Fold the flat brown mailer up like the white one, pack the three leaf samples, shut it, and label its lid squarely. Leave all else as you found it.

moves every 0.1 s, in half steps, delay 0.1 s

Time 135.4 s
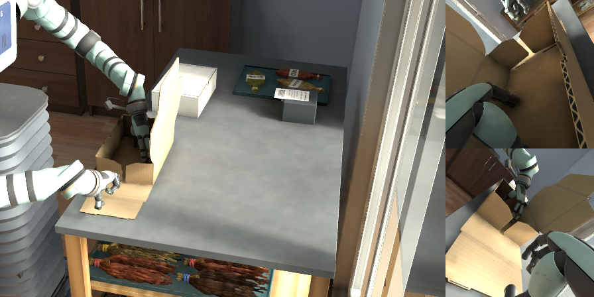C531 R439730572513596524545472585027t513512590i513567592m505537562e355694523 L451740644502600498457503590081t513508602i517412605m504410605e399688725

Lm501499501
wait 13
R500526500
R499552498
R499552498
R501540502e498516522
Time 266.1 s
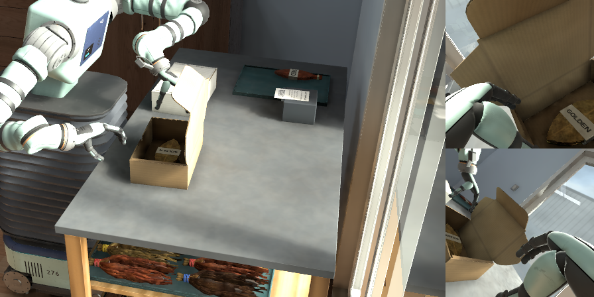C531 R440699581550582527572443540055t512505605i518573605m503573605e350701600 L473712666494591459401500515081t513508604i517414605m504414606e485667752

L527492605
L535492602
L540492600
L542490599
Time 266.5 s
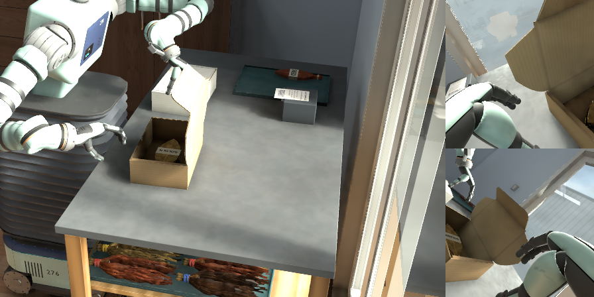C531 R440699581550582527572443540055t512505605i518573605m503573605e350701600 L480710689494590458401500515081t513508604i517414605m504414606e489667776

L543490597501498502500
L554492586503494501500
L565492576504490499500
L577492563504484499500e477482552
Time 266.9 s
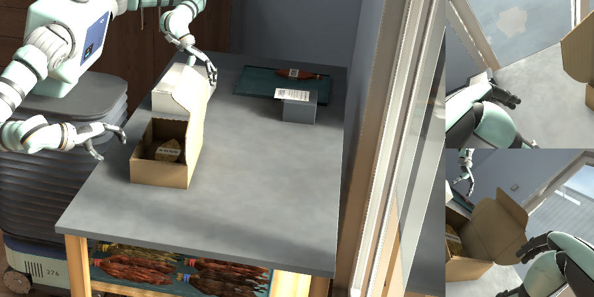C531 R439699581550582527572443540055t512505605i518573605m503573605e350701600 L492708708495591459401500512081t513508604i517414605m504414606e484665801

L586494553504480500500e484482532
L592494550504478500500
L592494550506478500500
L590494551506478500500
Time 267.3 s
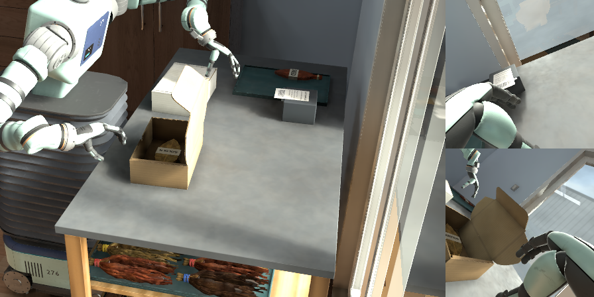C531 R440699580550582527572443540055t512505605i518573605m503573605e350701600 L512708720500592461400499497081t513508604i517414605m504414606e479661810

L590492551504476499500
L588494552504476499500
L581496555504474499500
L564498561503470497500
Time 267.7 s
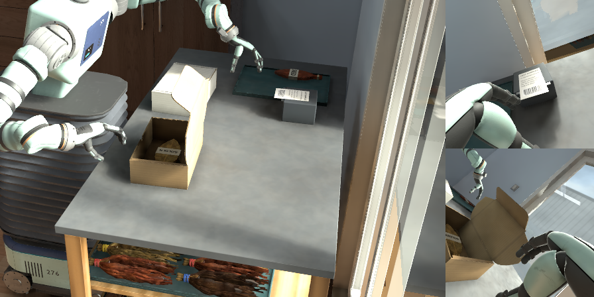C531 R440699581550582527572443540055t512505605i518573605m503573605e350701600 L532707731506593465402499480081t513508604i517414605m504414606e479661812

L549502567501468497500
L538504571499466498500
L532504573499464496500
L530504574499462496500e495496508
